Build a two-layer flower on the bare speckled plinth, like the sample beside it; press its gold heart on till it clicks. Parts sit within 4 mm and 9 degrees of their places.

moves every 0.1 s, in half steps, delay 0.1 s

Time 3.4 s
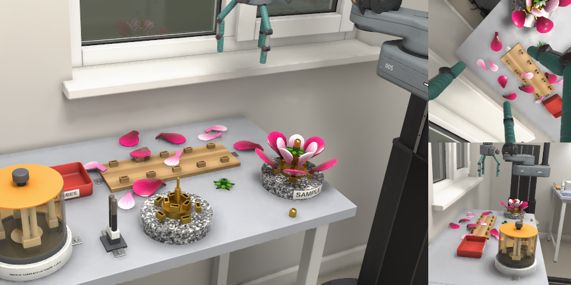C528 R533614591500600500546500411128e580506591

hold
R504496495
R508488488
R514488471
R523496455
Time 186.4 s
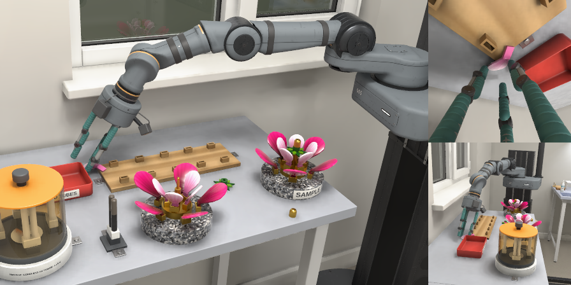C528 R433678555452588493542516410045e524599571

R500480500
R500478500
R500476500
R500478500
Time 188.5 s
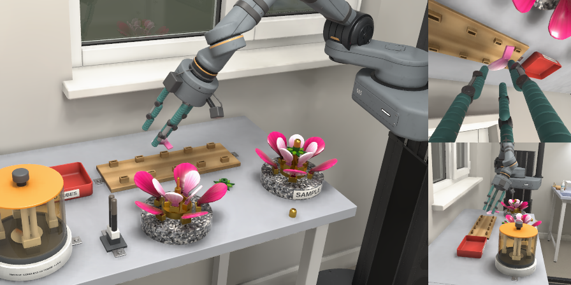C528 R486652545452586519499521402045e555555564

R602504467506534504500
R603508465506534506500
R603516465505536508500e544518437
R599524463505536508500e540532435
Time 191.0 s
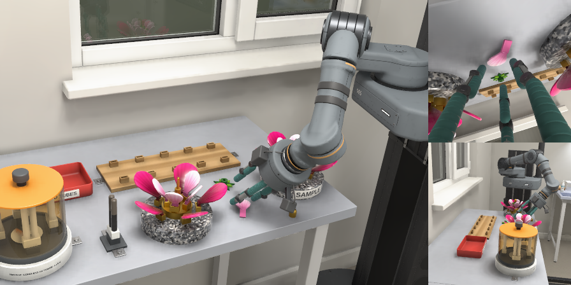C528 R532675522458576550443521421056e576577525

R504480500476514494503
R497490510470518492500
R495494510469520490500
R497496508471520488500
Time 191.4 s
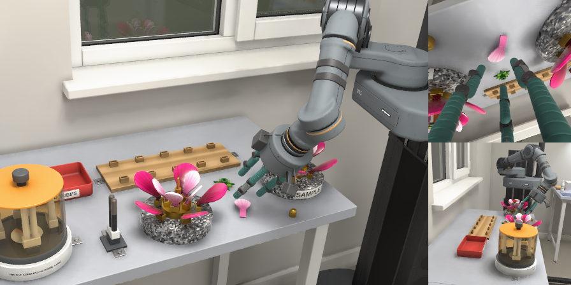C528 R533671522466585540436510424059e573569535

R499498508473520488500
R497500508473520488500
R495500510473520488500
R495500510473522486500
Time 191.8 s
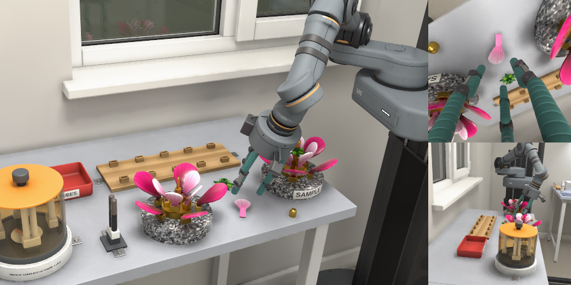C528 R532671524479594525425501434059e569564547

R497502508473522484500
R497504508475522484500
R495504510477522484500
R495508510479518487500
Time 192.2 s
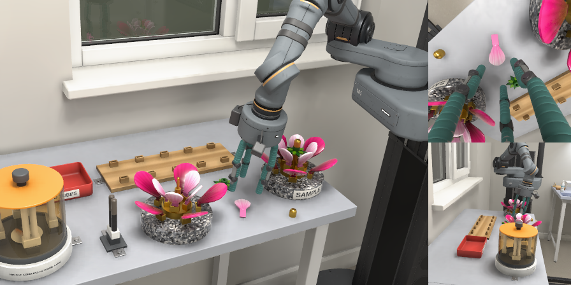C528 R532671526494600507414498449059e564562557

R495514508483514489500
R498512504490508493500
hold
hold
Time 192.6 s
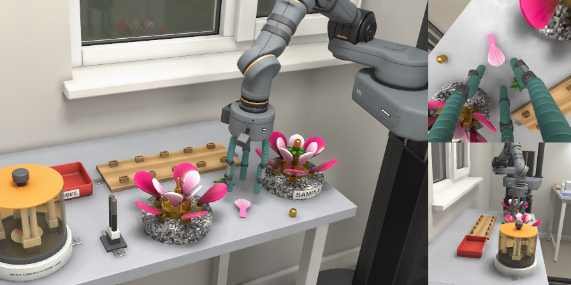C528 R531673527499600499411499455059e562562562

hold
R504516498502500500500
R504532494504500500500
R502536494
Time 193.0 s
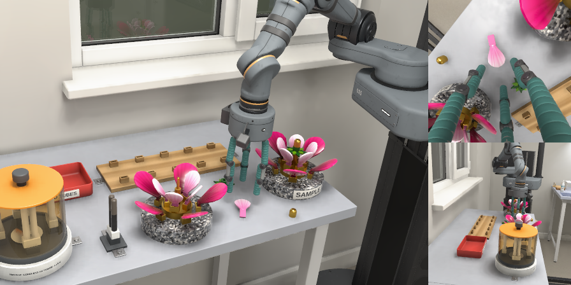C528 R532675527499600500411499455059e561565560

R500530498502500500500
R502520502
R500510502
R500504500
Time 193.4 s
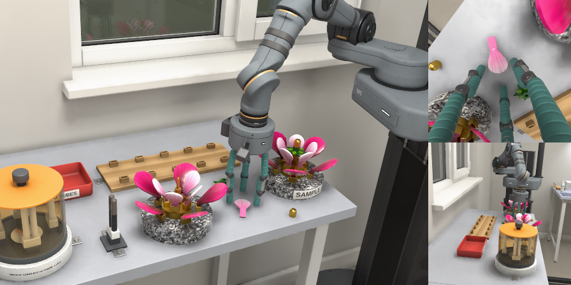C528 R532681526499600502411500455059e560568558

hold
R500500500500500500475
hold
hold
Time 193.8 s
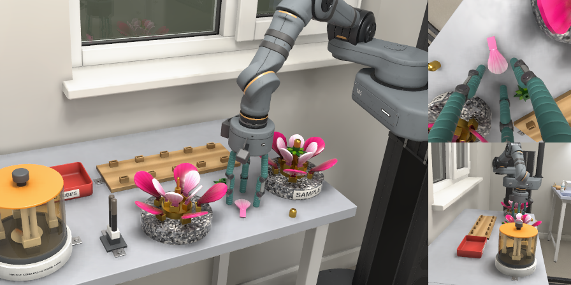C528 R532681526499600502411500455050e560568558

hold
hold
hold
hold
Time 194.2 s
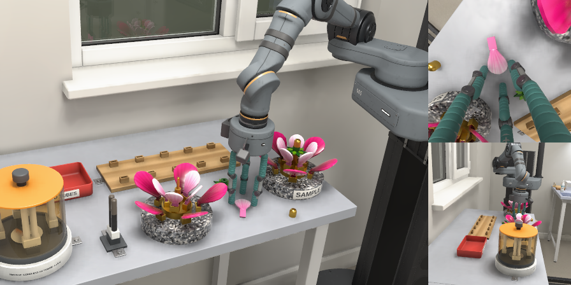C528 R532681526499600502411500455046e560568558

hold
hold
R500494500
R500486500
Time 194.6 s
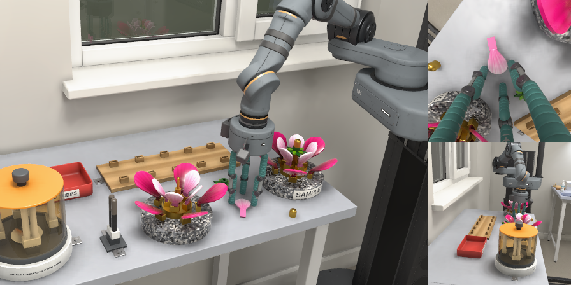C528 R532680526499600502411500455045e561567558

R500480500
R500478500
R500478500
R500478500
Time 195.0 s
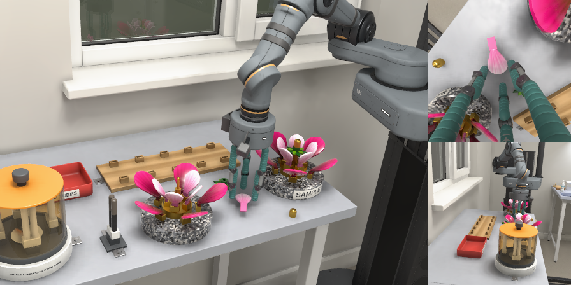C528 R532676526499600502411500455045e561564559

R500484500
hold
hold
hold
hold
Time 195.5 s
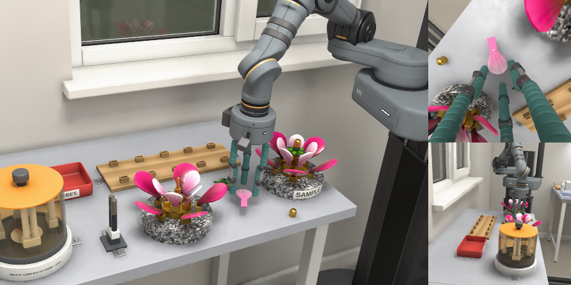C528 R532674526499600502411500455045e562563560

R495480508504498502500
R487462517512494505500
R480458529522490507500
R476466534527486512500e507494482
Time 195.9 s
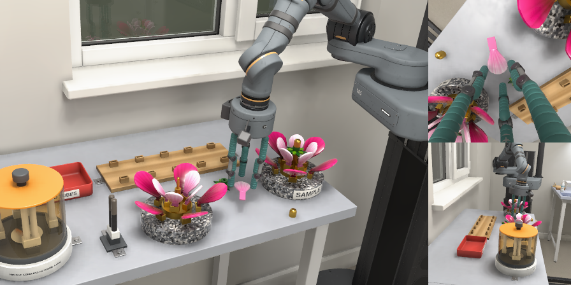C528 R529668530496599509413501451045e562560559

R474472534531486512500
R474474536533486512500
R472478536535486512500
R472482536535486512500
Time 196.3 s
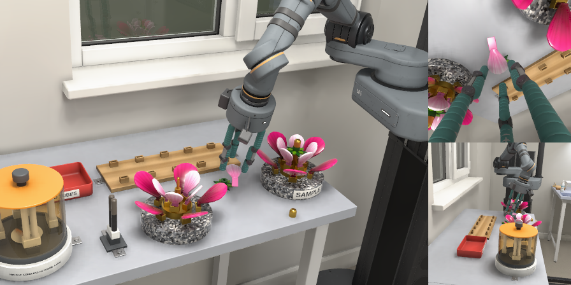C528 R523662538485594531418506443045e563560554

R474482536535486510500
R476484534535486510500
R474486534536486508500
R474486534538486509500
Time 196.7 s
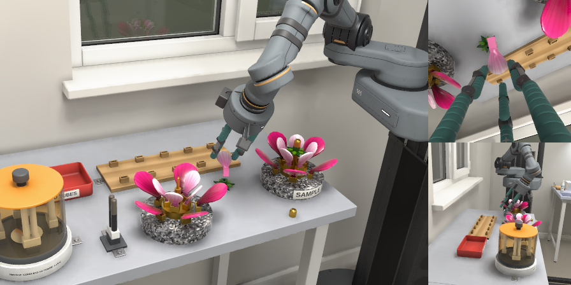C528 R518659545475582551424516437045e563563546

R474488534538488509500
R476488534536490506500
R476490534536490506500
R474492534536490506500
